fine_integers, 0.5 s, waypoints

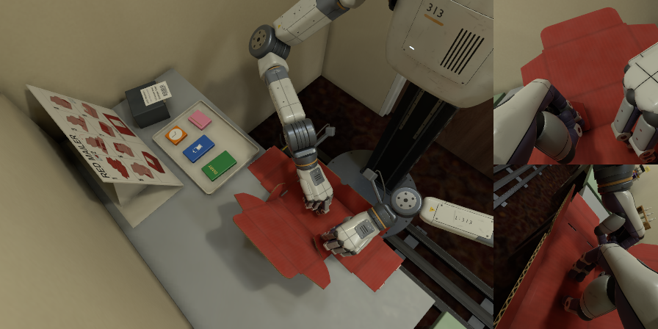R 437 -29 839, 21 0 -98, 12 99 3, 28, tips 15 25 125, 23 68 125, 6 70 125, -10 40 66, -21 39 60. L 498 64 855, 39 -40 -83, -91 -5 -41, 0, tips 21 -43 81, 18 -45 124, 6 -43 75, -10 -40 67, -22 -39 60. Base. Camera 760 143 1725, -27 -39 -88, -74 67 -8
43689,-2925,83892,1827,29252,223,2823,1494,2534,12452,2342,6757,12523,626,6956,12517,-976,4017,6588,-2148,3892,5982,49801,6436,85453,-20721,21649,-9159,0,2126,-4341,8062,1778,-4515,12363,578,-4330,7464,-1028,-3980,6662,-2248,-3860,5978,0,0,0

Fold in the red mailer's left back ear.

43732,-3005,82527,1864,29309,-21,3988,1695,2371,12475,2633,8753,12623,623,6975,12523,-1000,4041,6574,-2126,3895,5989,50166,6341,85057,-20657,21496,-9181,0,2128,-4385,8067,1661,-5036,12563,577,-4330,7456,-1030,-3980,6653,-2248,-3861,5971,1,-11,-4
